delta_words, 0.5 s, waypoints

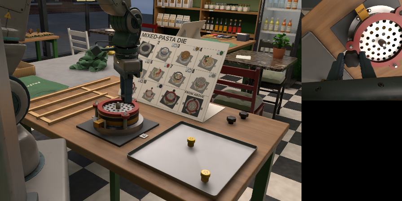R -64 302 805, 0 100 1, -38 -1 92, 28. Base. Camera 437, 1 36 93, 100 -3 0

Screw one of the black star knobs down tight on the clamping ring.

R left 3 down 8 near 2 ccw 1 close 27 B500500500
